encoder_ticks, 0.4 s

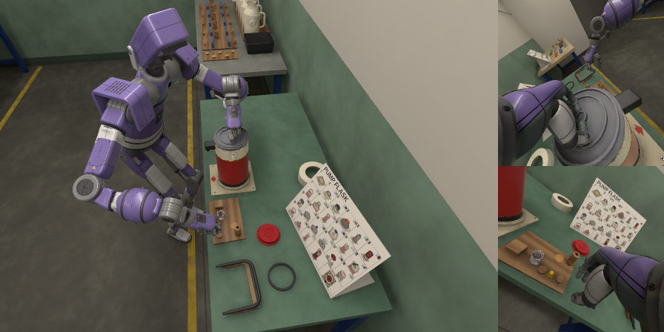R joints 25 65 -5 101 76 -54 -21, 461 -375 117, -1 -1 -100, 87 49 -1, 30, tips 15 24 125, 24 69 126, 7 69 126, -10 40 66. L joints 74 25 -41 127 60 -96 12, 409 -2 280, -1 -1 -100, -49 87 0, 11, tips 18 -29 106, 18 -64 108, 6 -45 63, -10 -42 56. Torso joints 426. Base. Camera 811 -833 1122, -24 62 -75, 93 36 0
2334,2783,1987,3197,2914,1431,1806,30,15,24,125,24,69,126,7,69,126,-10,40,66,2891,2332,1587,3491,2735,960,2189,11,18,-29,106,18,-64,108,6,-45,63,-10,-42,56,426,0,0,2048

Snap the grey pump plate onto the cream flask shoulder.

2335,2782,1987,3196,2915,1431,1805,30,15,24,125,23,69,126,7,69,126,-10,40,66,2875,2338,1586,3487,2731,975,2179,0,18,-34,104,20,-56,104,6,-45,63,-10,-42,56,426,0,0,2048
